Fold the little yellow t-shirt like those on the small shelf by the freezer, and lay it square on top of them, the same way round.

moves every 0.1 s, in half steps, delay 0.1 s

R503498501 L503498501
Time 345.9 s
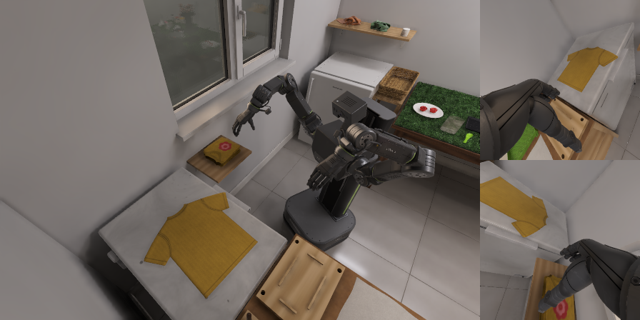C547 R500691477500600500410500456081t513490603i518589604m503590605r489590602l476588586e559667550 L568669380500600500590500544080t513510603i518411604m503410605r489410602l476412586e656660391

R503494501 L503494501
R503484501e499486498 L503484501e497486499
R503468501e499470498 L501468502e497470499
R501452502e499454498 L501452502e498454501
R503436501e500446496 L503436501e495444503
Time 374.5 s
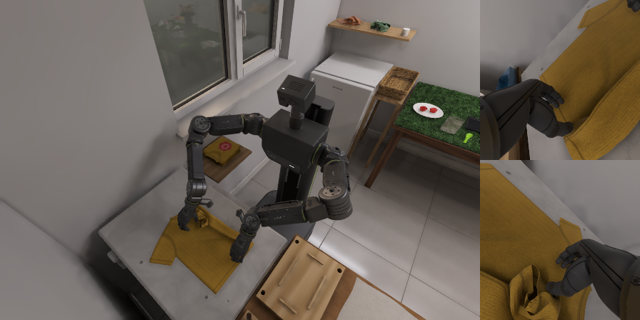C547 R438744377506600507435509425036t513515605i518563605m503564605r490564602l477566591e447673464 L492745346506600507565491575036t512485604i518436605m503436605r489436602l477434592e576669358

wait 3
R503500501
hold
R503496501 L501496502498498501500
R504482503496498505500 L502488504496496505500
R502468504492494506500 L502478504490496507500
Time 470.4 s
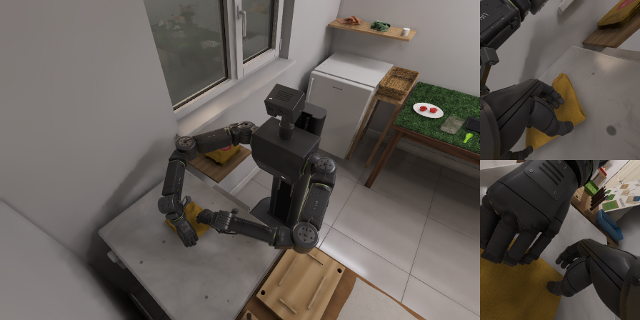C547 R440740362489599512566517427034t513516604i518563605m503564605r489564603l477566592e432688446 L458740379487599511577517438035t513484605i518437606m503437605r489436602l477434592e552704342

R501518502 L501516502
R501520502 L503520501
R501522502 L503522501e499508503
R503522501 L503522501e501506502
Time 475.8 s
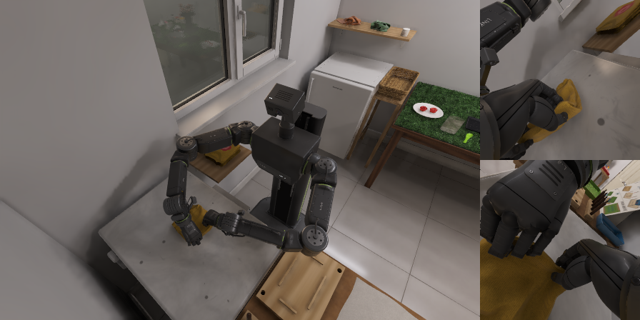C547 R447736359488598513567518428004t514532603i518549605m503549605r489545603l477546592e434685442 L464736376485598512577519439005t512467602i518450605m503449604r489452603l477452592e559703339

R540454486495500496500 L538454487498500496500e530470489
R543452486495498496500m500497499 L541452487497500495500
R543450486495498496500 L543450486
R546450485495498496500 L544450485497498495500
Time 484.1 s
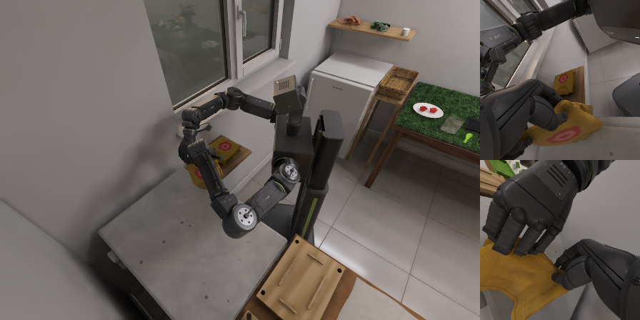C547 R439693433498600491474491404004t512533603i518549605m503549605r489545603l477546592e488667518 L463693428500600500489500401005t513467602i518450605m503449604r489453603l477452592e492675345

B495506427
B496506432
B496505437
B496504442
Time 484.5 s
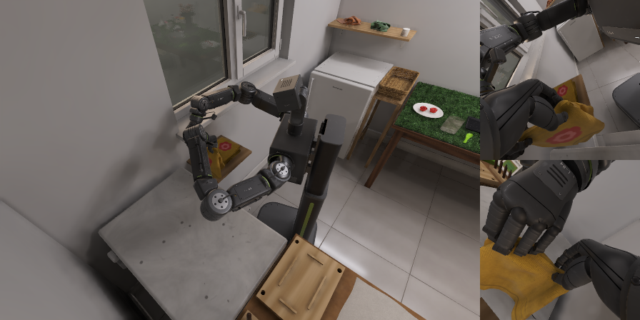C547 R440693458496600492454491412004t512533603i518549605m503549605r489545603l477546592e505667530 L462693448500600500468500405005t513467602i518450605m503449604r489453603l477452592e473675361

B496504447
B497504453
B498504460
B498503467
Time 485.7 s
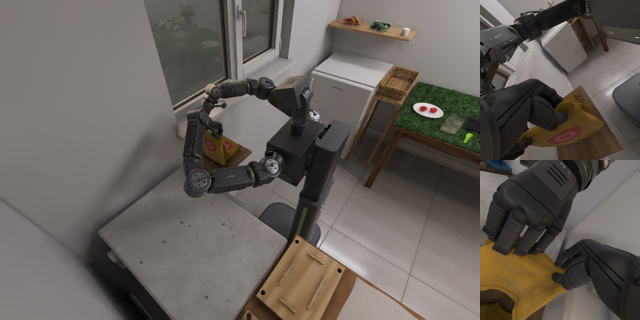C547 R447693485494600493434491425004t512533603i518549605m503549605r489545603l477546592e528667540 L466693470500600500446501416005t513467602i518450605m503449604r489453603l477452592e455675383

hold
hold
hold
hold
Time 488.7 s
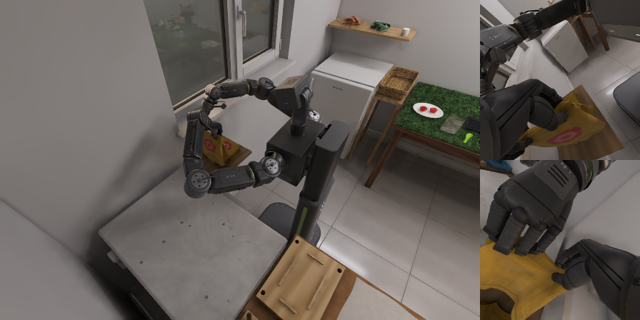C547 R446694485493600494435491425004t512533603i518549605m503549605r489545603l477546592e528667539 L465694470499600501446500416005t513467602i518450605m503449604r489453603l477452592e456676382

R487512498504498507500 L487514498503500505500
R486514499504498507500 L486516499504500507500
R486514499506498508500 L486518499506500508500
R485516497506498508500 L485520497506500508500
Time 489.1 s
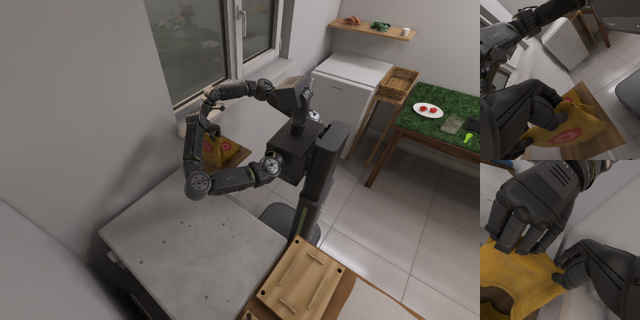C547 R443696485490599496436491424004t512533603i518549605m503549605r489545603l477546592e526668538 L462697470496600503446500416005t513467602i518450605m503449604r489453603l477452592e456677381

R485518497506498508500 L485522497506500508500
R485520497506498508500 L485524497506500508500
R484522500506498508500 L484526500505500509500
R486522499506498508500 L486528499505500509500
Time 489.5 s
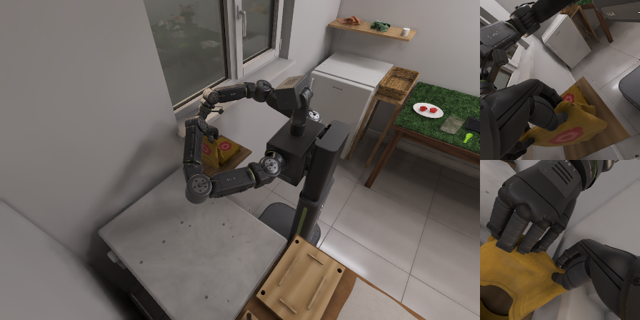C547 R440699484486599500437491423004t512533603i518549605m503549605r489545603l477546592e525669536 L459700469492599506446501416005t513467602i518450605m503449604r489453603l477452592e457679379

R487524500506498511500 L486528499506500508500
R488526499507500510500 L488530499506500508500
R490528498507500510500 L489532501506500508500
R491530500507500510500 L491534500507500510500
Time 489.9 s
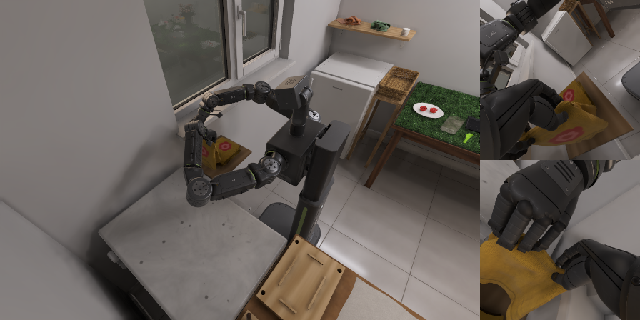C547 R437703484482598503438491422004t512533603i518549605m503549605r489545603l477546592e524671535 L456705469488599510446502416005t513467602i518450605m503449604r489452603l477452592e457682377

R492532502506500511500 L492536502507500510500
R495536503506500511500 L495540503507500510500
R497538504507500512500 L495544503507500510500
R497540504507500512500 L496544502507500510500
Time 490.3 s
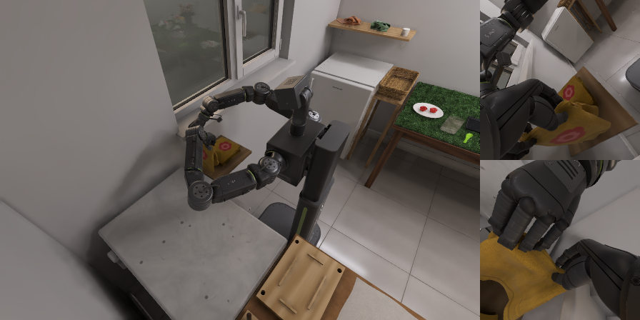C547 R435708485477597507439491422004t512533603i518549605m503549605r489545603l477546592e524672536 L454711470483598513446502416005t513467602i518450605m503449604r489452603l477452592e458684374

R500538504506498511500 L497542504505500509500
R504534507502498508500 L504536507504500507500
R509530513 L508530511
R517524523 L518524520499498503500
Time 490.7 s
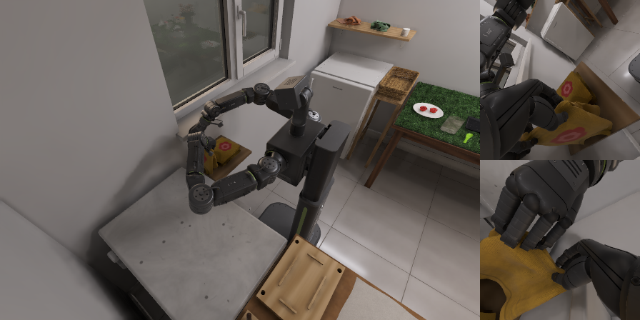C547 R434714485471595510440490421004t512533603i518549605m503549605r489545603l477546592e524674538 L453718470479596517446503416005t513467602i518450605m503449604r489452603l477452592e459687373

R525518530497500504500 L525518530e486492525
R529512534 L529512534497498504500
R530508536496500505500 L531506538497500504500
R530504536496500505500 L530502536497500504500
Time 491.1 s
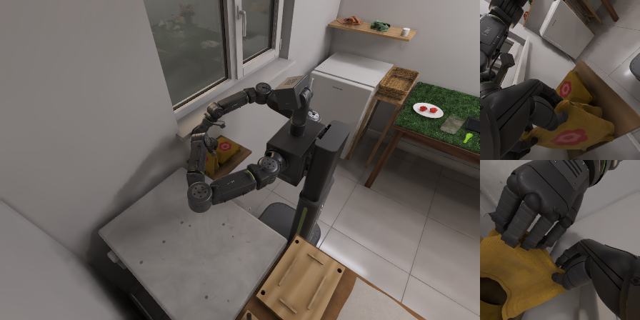C547 R437718489469595509440488421004t512533603i518549605m503549605r489545603l477546592e527676543 L456722474478596516447502415005t513467602i518450605m503449604r489452603l477452592e457686376

R530502536496502505500 L530502536497500504500
R530502536497502506500 L530502536
R530502536497502506500 L529502534497498504500
R529504534495502507500m500496499 L529504534497498504500
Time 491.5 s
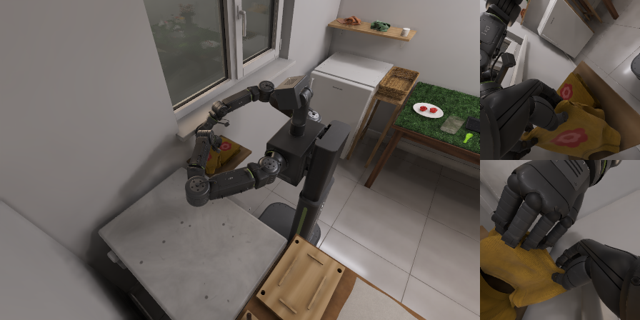C547 R441719495467594507440484422004t512533603i518549605m503549605r489545603l477546592e532676549 L460722480476596514447499415005t513467602i518450605m503449604r489452603l477452592e454685381

R529506532495500507500 L529506532498498505500
R529510532495500507500t502512496 L529508532
R526514532493498508500l500499500 L526510532498500505500
R526516532493498508500 L525514530497498504500
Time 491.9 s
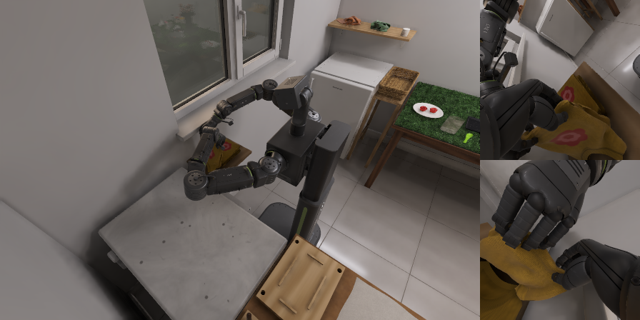C547 R445720500463593505440480422004t512533603i518549605m503549605r489545603l477546592e538678555 L464723485473596513448497415005t513467602i518450605m503449604r489452603l477452592e452684387

R525518530491498509500i499492497 L524516528496498505500
R524518528493498508500 L523516526e490490537
R523518526493498508500 L523514526497498504500
R522518524493498508500 L520514525497498504500
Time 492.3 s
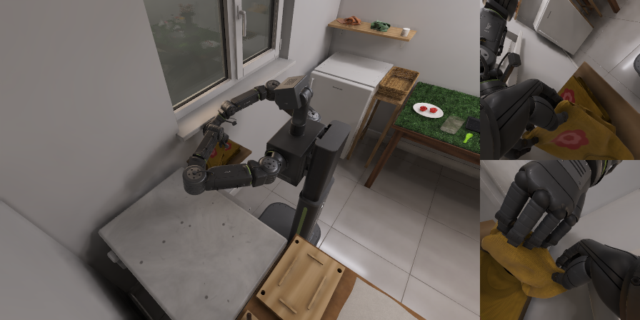C547 R449722505458591500442474423004t512533603i518549605m503549605r489545603l477545592e544682560 L468726489471595511449494414005t513467602i518450605m503449604r489452603l477452592e450683394

R520516525493500508500 L519514524496498505500
R518516525494500506500 L518514522
R517516523494500506500 L518514522496500502500
R516516521494500506500 L518514520496500502500
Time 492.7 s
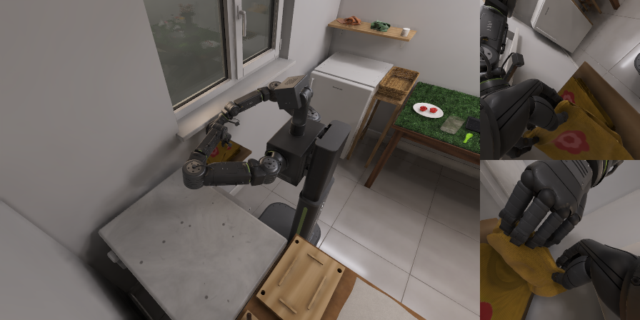C547 R452725508455589497444469423004t512533603i518549605m503549605r489545603l477545592e548686563 L470728493469595509450492414005t513467602i518450605m503449604r489452603l477452592e449681400

R515516519494500506500r500498499 L515514519496500502500
R514514518494500506500 L514512518496498502500
R513514516494500506500 L513512516496498502500
R512512514 L512510514496498502500
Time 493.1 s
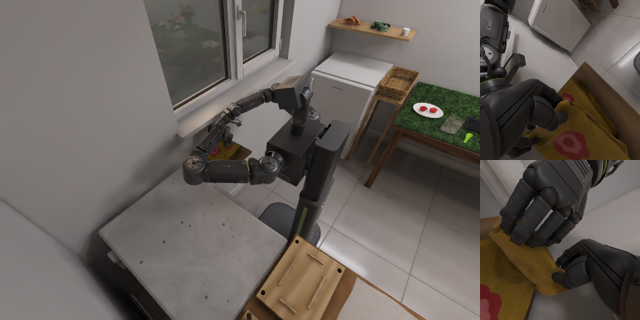C547 R454728512452588494445465424004t512533603i518549605m503549605r489545603l477545592e552690566 L472731496469595507450489414005t513467602i518450605m503449604r489452603l477452592e448682405

R511514512496500505500 L512510514
R511512512 L511508512496500502500
R510510510495500503500 L510508510
hold
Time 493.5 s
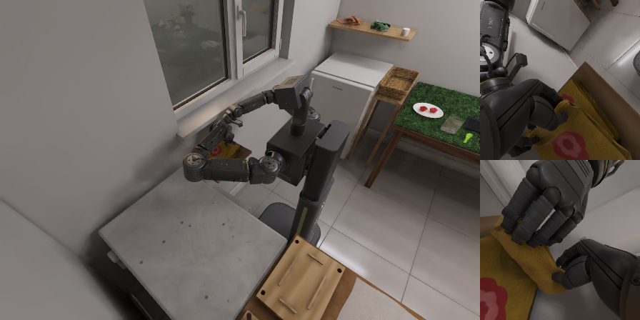C547 R455730514450586492446461425004t512533603i518549605m503549605r489544603l477545592e555694567 L474732499468595505451487414005t513467602i518450605m503449604r489452603l477452592e448682409

hold
hold
R502500499
hold
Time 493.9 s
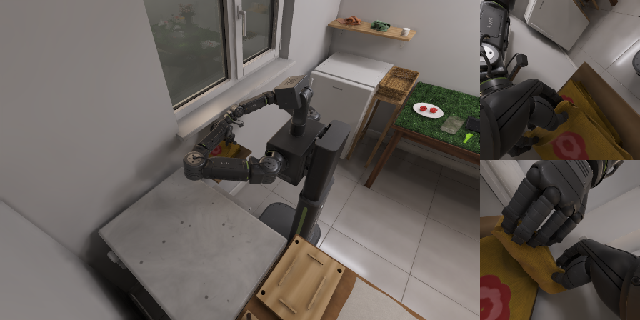C547 R456731515449586490446460426003t512533603i518549605m503549605r489544603l477545592e556695568 L475733500467594504451486414005t513467602i518450605m503449604r489452603l477452592e448682410

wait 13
R504502503501500502500 L504502503500498500500
R506504506499500503500 L506504508498498501500
R508510511497500504500 L508508511
R512512514496500505500 L512510514497500504500
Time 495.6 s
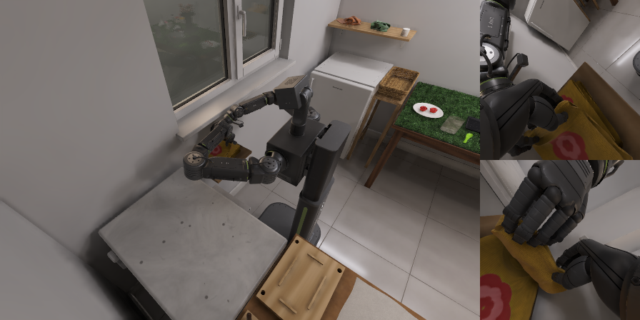C547 R456731515449585490446459426003t512533603i518549605m503549605r489544603l477545592e557697568 L475734500467594503451486414005t513467602i518450605m503449604r489452603l477452592e448682412

R514516518494500506500 L513512516496498502500
R515516519494500506500 L515514519496498502500
R514520522494500506500 L514516522496498502500
R515520524494500506500 L516518526495498503500
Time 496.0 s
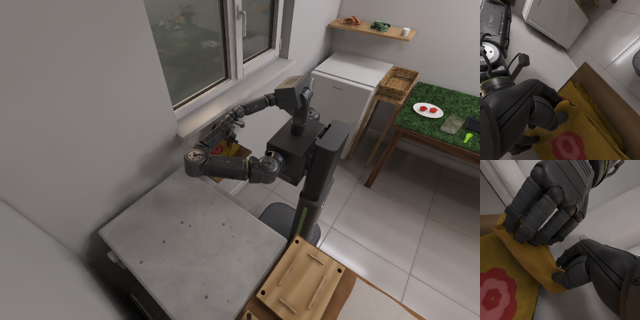C547 R458734518447584487448455427003t512533603i518549605m503549605r489544603l477545592e561702569 L477736503466594501452484414005t513467602i518450605m503449604r489452603l477452592e448682417

R516522526494500506500 L516518526
R517522527493500504500 L519520526494498501500
R518522529491500505500 L517520527494498501500
R518522529491500505500 L518520529492498502500e507496548
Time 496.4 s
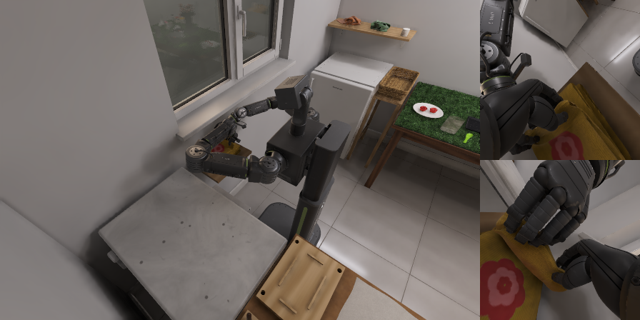C547 R460737522445582485449452429003t512533603i518549605m503549605r489544603l477545592e565707569 L479739507466594498453481414005t513467602i518450605m503449604r489452603l477452592e448683422

R518524529490500503500 L518518529491498500500
R516524530492500502500 L518518529
R515522528494500501500 L517518527493500499500
R514520526494500501500 L517518527493498499500
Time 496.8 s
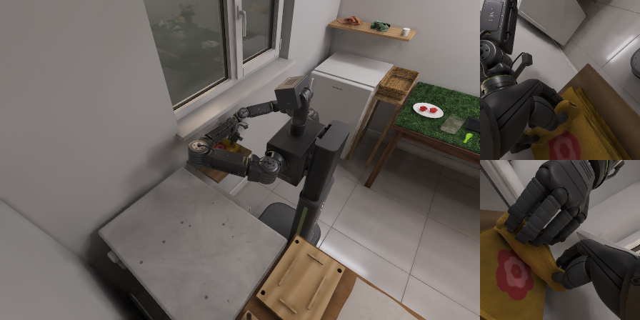C547 R462741527443580481450448431003t512533603i518549605m503549605r489544603l477545592e569714569 L481742511465594494454477414005t513467602i518450605m503449604r489452603l477452592e450682430

R515518524494500501500 L516516526493498499500
R515518524 L515514524
R514516522496500500500 L514512522496500500500
R512514518495500498500 L512510518495500498500
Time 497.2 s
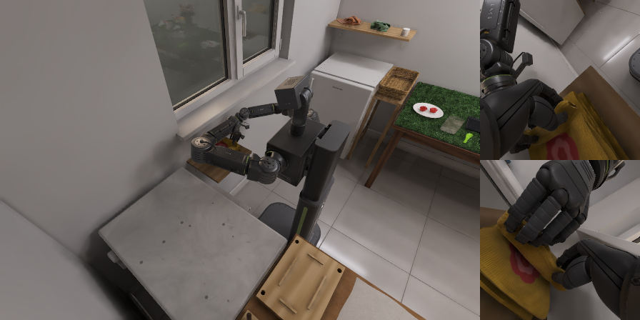C547 R464744531443579478450445433003t512533603i518549605m503549605r489545603l477545592e573718569 L483745516466593490454474415005t513467602i518450605m503449604r489452603l477452592e452684437

R509510518 L510508515
R509508513496500497500 L509506513496500497500
hold
hold
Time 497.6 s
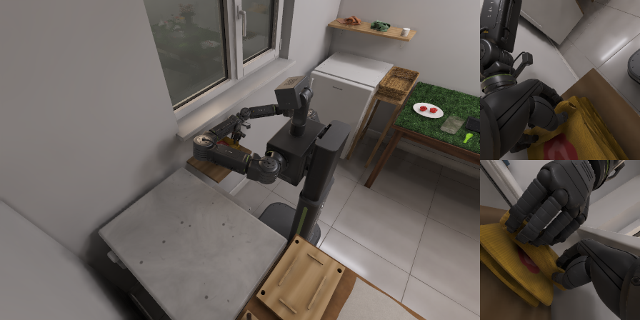C547 R466746534444579476450444434003t512533603i518549605m503549605r489545603l477545592e575720568 L485746519467593487454472416005t513467602i518450605m503449604r489452603l477452592e453685441

hold
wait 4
R498500496 L498498496
hold
hold
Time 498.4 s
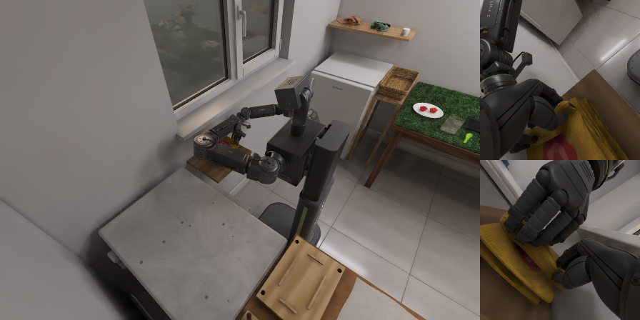C547 R467747534444579475449444435003t512533603i518549605m503549605r489545603l477545592e575720568 L485747519467593487454472416005t513467602i518450605m503449604r489452603l477452592e453685442

hold
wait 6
R502498499 L504500500
R504500503499500498500 L505502502
R506502503 L507504505497500499500
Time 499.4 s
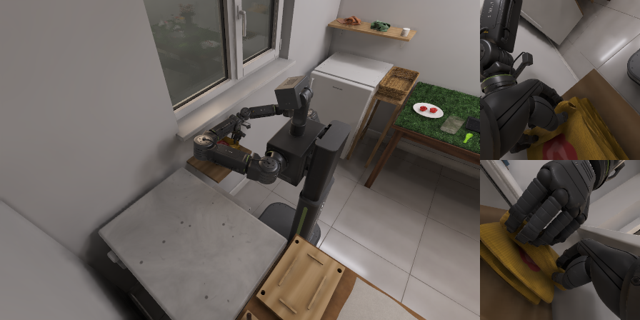C547 R466747534444579476449444435003t512533603i518549605m503549605r489545603l477545592e574720568 L485747519467593487454472416005t513467602i518450605m503449604r489452603l477452592e453685442

R508504507 L508504507
R511504508499500498500 L509504509496498500500
R512504510 L511504508
R511504508498500496500 L511504508496498500500
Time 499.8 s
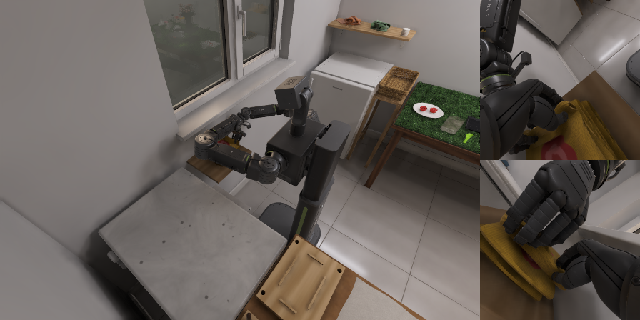C547 R468747536445580475449444435003t512533603i518549605m503549605r489545603l477545592e575720568 L486747520467593485454470416005t513467602i518449605m503449604r489452603l477452592e454685444

R509504509 L511504508
R508502507 L508504507497500499500i499507498m501503500
R507502505499500498500 L507502505497500499500
L506502503
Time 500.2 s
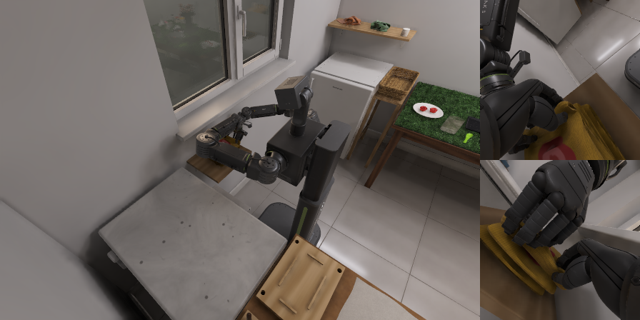C547 R469748537446580474448444435004t512533603i518549605m503549605r489545603l477545592e577720568 L488748522468593483455469417005t512467602i518449605m503449605r489452603l477452592e455686446

hold
R502498499t501505498i499497499m500500499r500503500l499504501 Lt501497500i500502499m500499500r500497500l500496501
Rt501493501i500506500m500508500r500512500l499512501 L502498499t501509502i500494500m499492500r501493499l499489501
R503496501t500484501i500512500m500511500r500515500l500516500 L502496499t501517502i500488500m499488500r501484499l500486500
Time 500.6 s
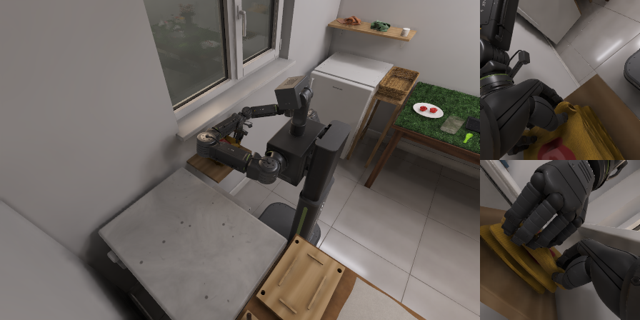C547 R469748537446580474448444436005t512532603i518550605m503550605r489547603l476547592e577720568 L488748522468593482455468417006t512468603i518449605m504449605r489450603l477450592e456686447

Rt500483501i500513500m500512500r501511499 L503496501t501518501i500487500m500489500r501487499l500491500
R503496501t500488500m500507500r500508499l501507499 Li500492500r500491500l501493499
Rt500495500i500504500r500505499l501505499 L503496501t500505500l500495499
R503496501t500499500i500501500 Lt500501500
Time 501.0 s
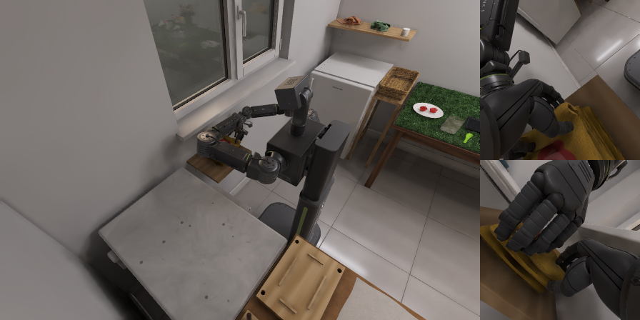C547 R470748538446580474448444436034t513516604i518563605m503562605r489561602l476562592e577720569 L489748523468593482455468417036t513485604i518436605m504437605r490436602l477437592e456686448

Rl500502500 L503496501l500498500
R503496501 Lt500499500
L502496499
R502496499 L502496499
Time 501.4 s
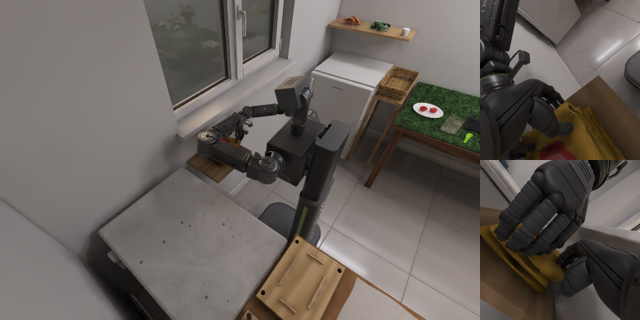C547 R470748538446580474448444436035t513516604i518563605m503563605r489563602l477565592e578720569 L489748523468593482455468417036t513485604i518436605m504436605r490436602l477434592e456686448

R502496499
L502498499
L502498499
hold
hold
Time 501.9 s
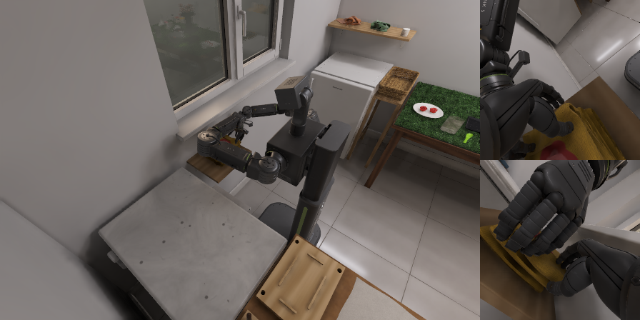C547 R470747539446580474448444436035t513516605i518563605m503563605r489563602l477565592e578720569 L489747523468593482455468417036t513485604i518436605m504436605r490436602l477434592e457685448

hold
R508494498499500498500t500495500i500505500m500506500r500506500l500506500 L504492495t500506500i500494500m500494500r500494500l500494500
R512490498498500496500t500489500i500511500m500511500r500511500l501509500 L511486494501500497500t500512500i500489500m500488500r500488500l501492500
R516486496499500494500t500488500i500512500m500512500r500512500l500511499 L515480494i500489500l501492500
R518484495498500492500l500507499 L519478492502500495500
R521482493500500491500 L518474491502500495500i500498500l500497499
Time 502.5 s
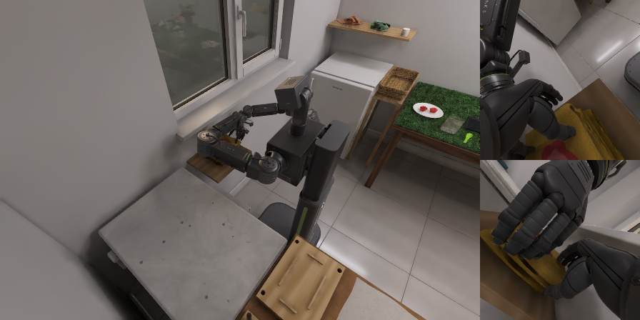C547 R472746539447581473447444436053t513507605i518572605m503572605r489573602l477574592e579719569 L490746523468593482455469417055t513494604i518427605m504427605r490426603l477426592e457685448

R524480494500500491500 L518472486501500493500
R526478493499498489500 L516470483501502493500
R526474493499498489500 L514468479501502493500e493484483
R528474492498498488500 L514466475502502492500
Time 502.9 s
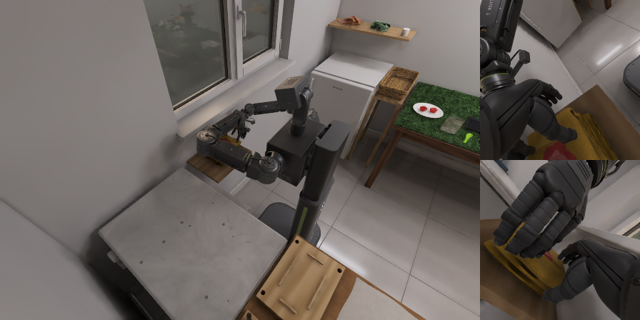C547 R475744538451583473444447436060t513503605i518576605m503576605r489576602l477577591e581715571 L493742522471594483453471417060t513497604i518425605m504425605r490424602l478425592e456683447

R528472489498500488500 L513464473502500492500
R529472487498500488500 L515464469502500492500
R531470486498500488500 L514462467502500492500
R530470484497498486500 L516462466502500492500
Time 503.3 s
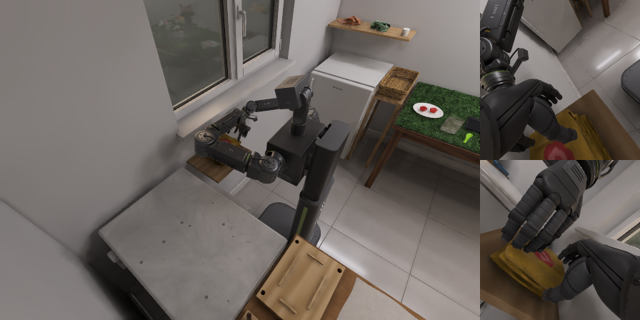C547 R480740537457586472441450437060t513503605i518576605m503576605r489576602l477577591e584711572 L495737518475596484452474417060t513497604i518425605m504425605r490424602l478425592e455681443

R531470486497498486500 L514462467502500492500
R528468485499498485500 L513460468502500492500
R529468487500500487500 L511460469500500491500
R527466488500500487500 L508460468500502491500
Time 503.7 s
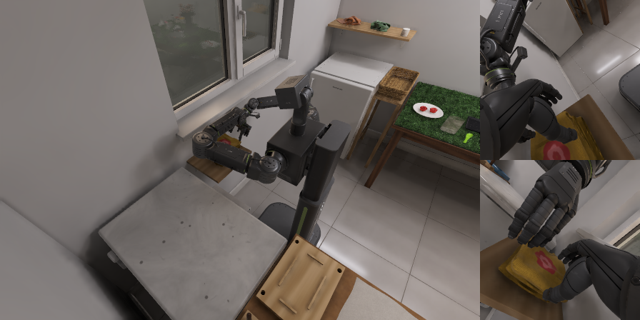C547 R485735535464588470438453437060t513503605i518576605m503576605r489576602l477577591e587706573 L498731513480597486451477416060t513497604i518425605m504425605r490424602l478425592e453679439

R527466488498500488500 L506460469500502491500
R527466490497498486500 L504460469502500492500
R527468490497498486500 L502460470502500492500
R524466490498498488500 L498462471502500492500
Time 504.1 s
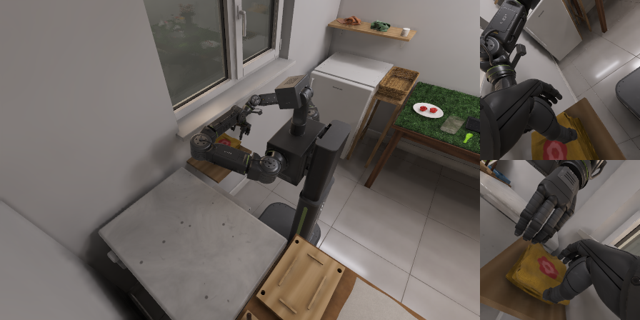C547 R489730533470591469435458437060t513503605i518576605m503576605r489576602l477577591e589702573 L499724509484598486449480417060t513497604i518425605m504425605r490424602l478425592e452677434

R522468490498500488500 L497462472501500493500
R520468491499500489500 L495466473501500493500e497486468
R519472492499500489500 L495468473502500495500e497488470
R517472493500498491500 L496470475502502495500
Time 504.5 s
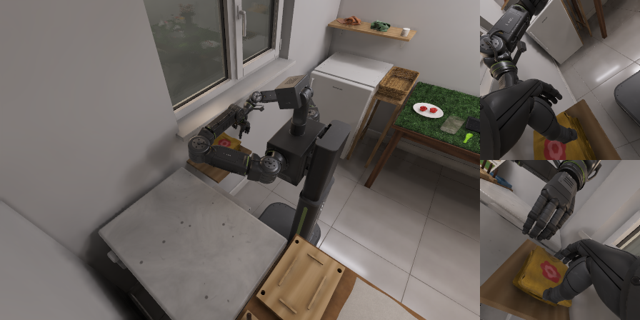C547 R493725532477592468432461438060t513503605i518576605m503576605r489576602l477577591e590699574 L498719505488598487448483416060t513497604i518425605m504425605r490424602l478425592e451676429

R514476492500498491500 L495472478502502495500
R512476493498498492500 L494474480502500495500
R512480493498500492500 L493478483500500496500
L498484488
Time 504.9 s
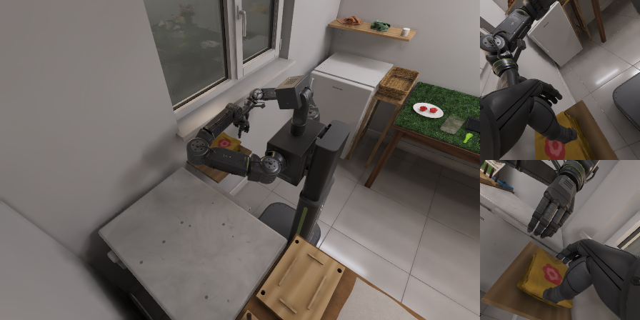C547 R496721531482593467431465437060t513503605i518576605m503576605r489576602l477577591e590697574 L497714501491599488447486416060t513497604i518425605m504425605r490424602l478425592e450675423

hold
L500496496
R501498497
hold
